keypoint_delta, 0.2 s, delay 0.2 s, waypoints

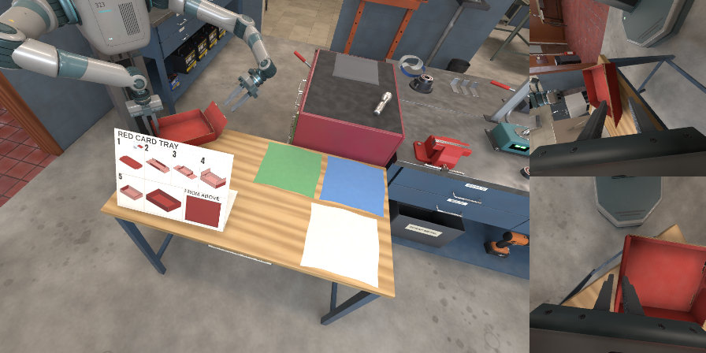R -439 782 855, 1 100 0, 86 -1 51, 20. L -115 751 1044, -69 60 -40, 52 80 30, 49. Base. Camera 1650, 6 78 62, 100 -8 0

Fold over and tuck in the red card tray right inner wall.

R500507500494499497502500502 L507505504498495498503502501 B500500500
